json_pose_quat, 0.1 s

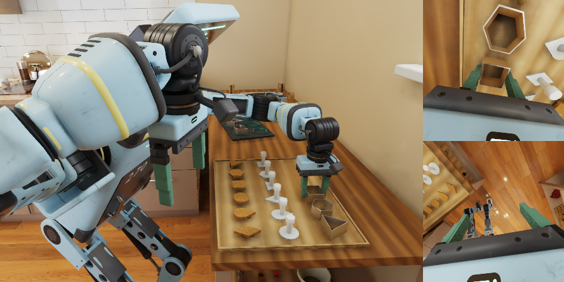R 378 -261 296, 0 0 -100, 0 -100 0, 110. L 584 185 33, 1 1 -100, -92 -38 -1, 50. Base. Camera 583 -637 549, -35 85 -40, 93 37 -2
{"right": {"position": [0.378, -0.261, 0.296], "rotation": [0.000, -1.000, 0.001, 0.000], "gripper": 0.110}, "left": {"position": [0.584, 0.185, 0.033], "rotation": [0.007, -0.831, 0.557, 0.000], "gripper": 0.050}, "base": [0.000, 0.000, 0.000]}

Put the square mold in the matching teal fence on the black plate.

{"left": {"position": [0.584, 0.185, 0.037], "rotation": [0.006, -0.831, 0.557, -0.001], "gripper": 0.041}}
